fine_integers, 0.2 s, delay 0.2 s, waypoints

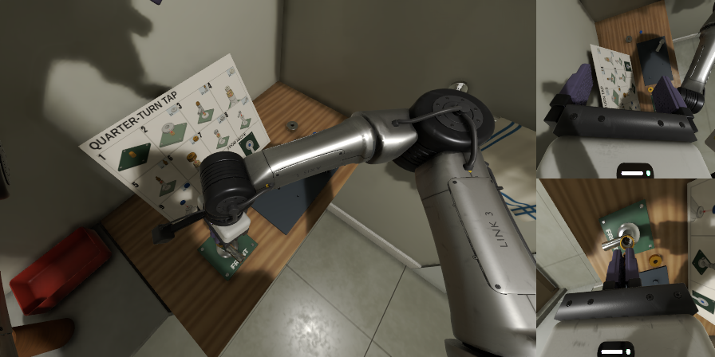R 329 88 152, -17 24 -96, 81 59 1, 5. L 530 104 518, 48 -54 -70, -87 -42 -27, 94. Base. Head -4 62. Camera 225 -5 574, 47 -4 -88, -8 -100 0
32944,8791,15154,-12964,-25603,-2051,499,53025,10377,51791,22398,-15739,11288,9400,0,0,0,-769,10745

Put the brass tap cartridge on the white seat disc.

32101,10213,14596,-11068,-25821,-1959,18,53014,10357,51780,22392,-15738,11294,9400,-3,5,-1,-740,10734
